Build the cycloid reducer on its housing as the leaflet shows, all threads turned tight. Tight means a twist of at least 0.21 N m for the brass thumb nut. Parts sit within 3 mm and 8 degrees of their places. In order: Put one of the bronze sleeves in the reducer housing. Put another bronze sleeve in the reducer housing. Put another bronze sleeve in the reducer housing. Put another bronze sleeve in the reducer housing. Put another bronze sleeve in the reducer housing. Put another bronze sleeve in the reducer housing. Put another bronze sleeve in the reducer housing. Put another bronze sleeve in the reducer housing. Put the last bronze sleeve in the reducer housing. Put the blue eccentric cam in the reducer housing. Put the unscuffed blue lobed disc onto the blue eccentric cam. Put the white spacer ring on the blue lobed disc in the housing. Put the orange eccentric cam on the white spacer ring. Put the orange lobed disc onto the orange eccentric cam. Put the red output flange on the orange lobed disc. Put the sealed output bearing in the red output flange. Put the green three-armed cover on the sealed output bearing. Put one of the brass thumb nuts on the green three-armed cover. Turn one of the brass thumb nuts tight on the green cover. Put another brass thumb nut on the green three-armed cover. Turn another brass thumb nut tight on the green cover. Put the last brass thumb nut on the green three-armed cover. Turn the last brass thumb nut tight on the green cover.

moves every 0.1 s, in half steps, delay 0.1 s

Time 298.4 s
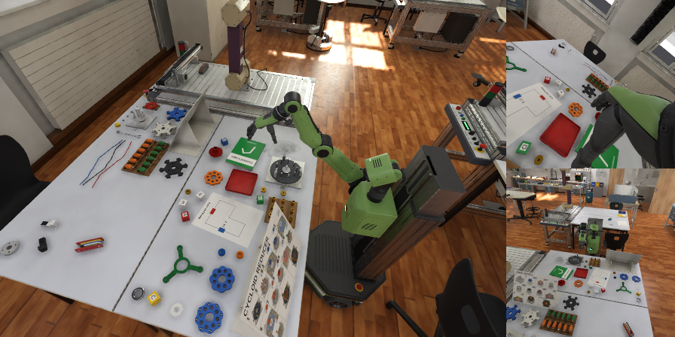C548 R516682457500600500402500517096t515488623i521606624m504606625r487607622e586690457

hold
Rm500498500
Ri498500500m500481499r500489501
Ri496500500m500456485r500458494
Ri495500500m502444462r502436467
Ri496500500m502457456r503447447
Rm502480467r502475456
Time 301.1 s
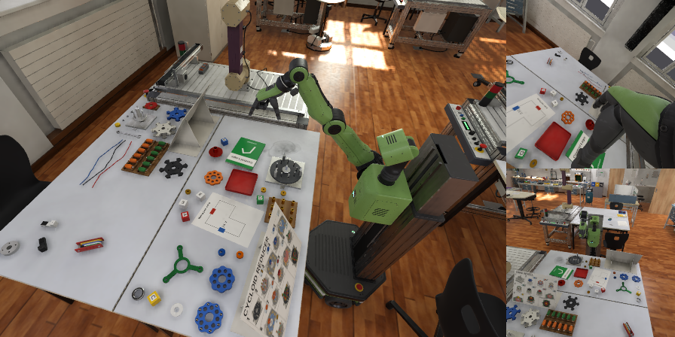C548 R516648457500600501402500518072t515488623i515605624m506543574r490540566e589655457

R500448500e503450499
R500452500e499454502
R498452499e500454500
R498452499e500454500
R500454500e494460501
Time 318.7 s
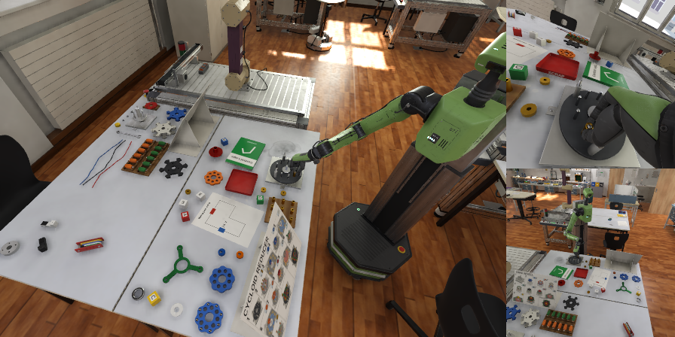C548 R566753473489598483416500554004t516533624i516559625m507545562r490543555e652711514

R500502500t501508498i501492498
Rt500503499i500497499
Rt500499500i500501500
Rt500498500i500502500
Rt500498500i500503500
Ri500502500
R500496500
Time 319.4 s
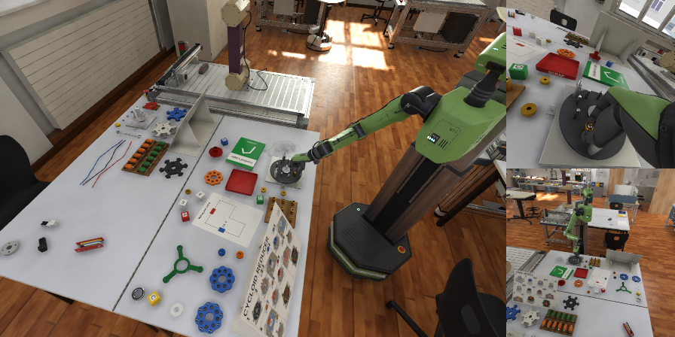C548 R566754473489598483416500554007t516531624i516561626m507545562r490543555e652711514

R499482494501502498500
R496468488503500499500m500499503r500499503
R488462463507488497500i500501500m500499504r500499505
R481462442509474494500m500499508r500499506
R477466430511466495500t499500500m500501505r500499505
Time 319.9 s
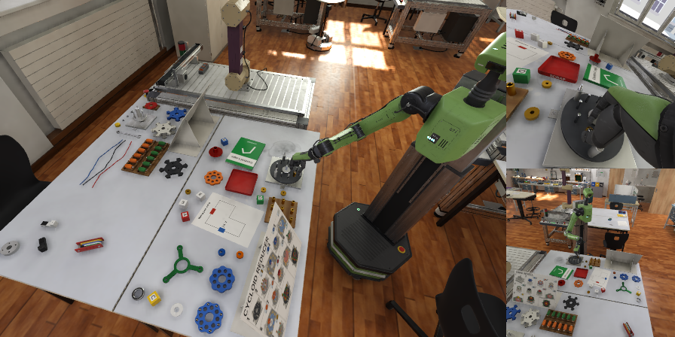C548 R565749470491598485414500551008t516531624i516563626m507544564r490542558e649712511

R478472432511464495500m500500503r500499505
R479474433511464495500m500500502r500499504
R481474435509464497500r500499503
R481476435510462499500m500500502
R482478437510462499500m499500502
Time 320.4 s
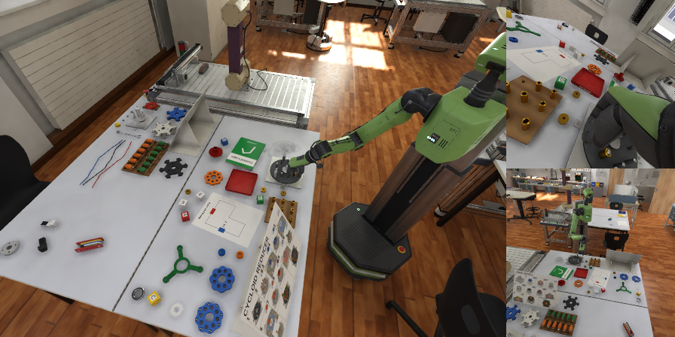C548 R560741453499600492403500523008t515530624i516563626m507544570r490541565e642714495

R482480440510466499500m499500502
R485482447508470498500m500500502
R492488466504482501500m500500502
hold
hold
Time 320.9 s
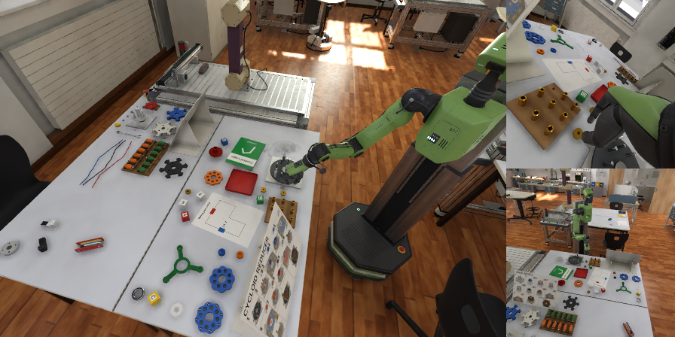C548 R556736440500600500400500495008t515530624i516564626m506543573r490540566e637713482

R500500500500500500500
hold
hold
B500500498
B504500489
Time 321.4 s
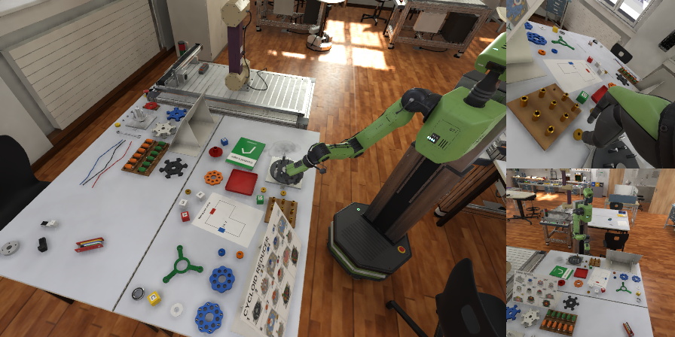C548 R556736440500600500400500495008t515530624i516564626m506543574r490540566e637713482

B509500472
R499502502 B515499455
B517499448
B515499454
B509500471
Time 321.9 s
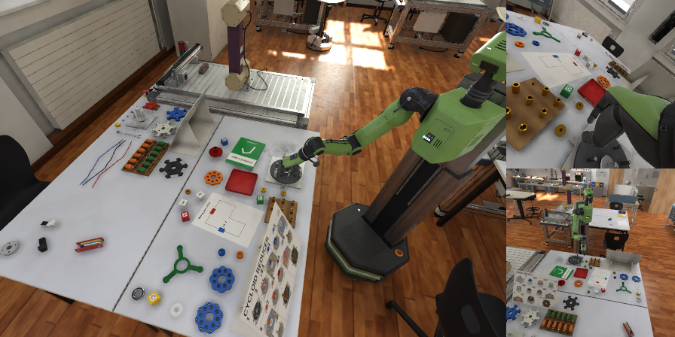C548 R551736455500600500400500506008t515530624i516564626m506543574r490540566e636713488

hold
R504496498
R501498498
hold
hold
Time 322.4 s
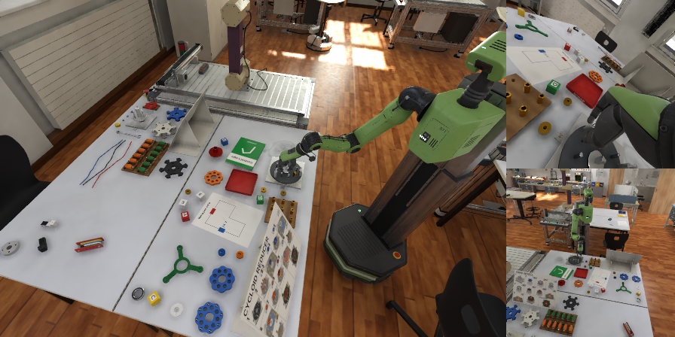C548 R550736462500600500401500511008t515530624i516564626m506543574r490540566e636713491

hold
hold
R499502483504486501500t500497500i499503500
R497506465507474500500
R498510453510466499500
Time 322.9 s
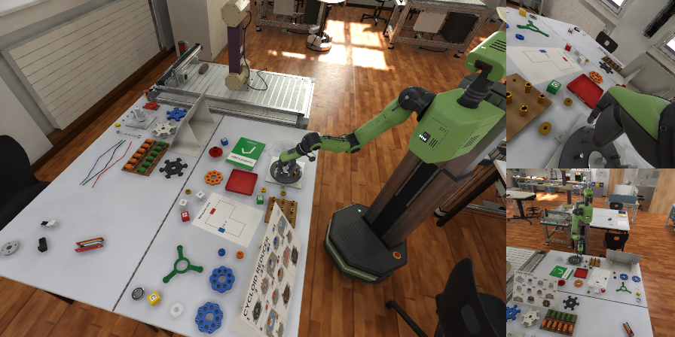C548 R550736461500600501400500508009t515530624i516564626m506543574r490540566e636713490

R496510452512464501500
R497510450513462502500
R499510451512464503500
R498510448512464503500
R498512448512464503500
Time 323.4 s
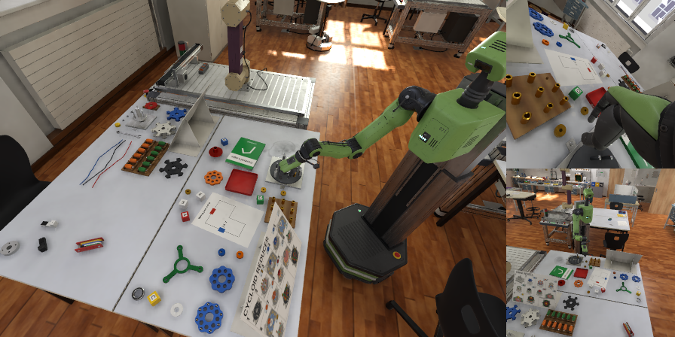C548 R549739449497599511403500476012t515528624i515566626m506544574r490540566e636714481

R499512447511464505500
R499514447510464507500
R500514445512464508500
R499516444512464508500
R499520447512468508500
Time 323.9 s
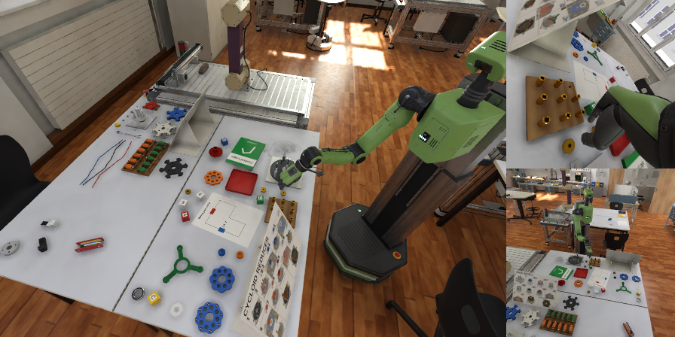C548 R548742437488597519416500446012t515528624i515566626m506544574r490540566e637714471

R499522454509472508500
R502514472506482506500
R501506488
hold
R501500498
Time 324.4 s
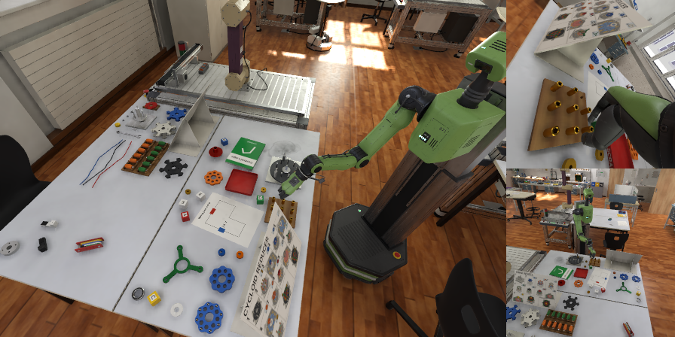C548 R547746428478595523428500430012t515528624i515566626m506544574r490540566e638714465

R500502500
R503522499
R503542499
R503548499
R500538500
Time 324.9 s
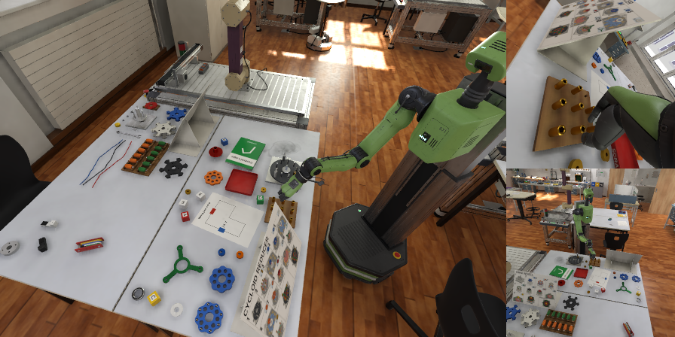C548 R548752428479595522428500431012t515528624i515566626m506544574r490540566e639714465

R500522500
hold
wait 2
Rt500505500i500494500
hold
Rt500505500i500494500
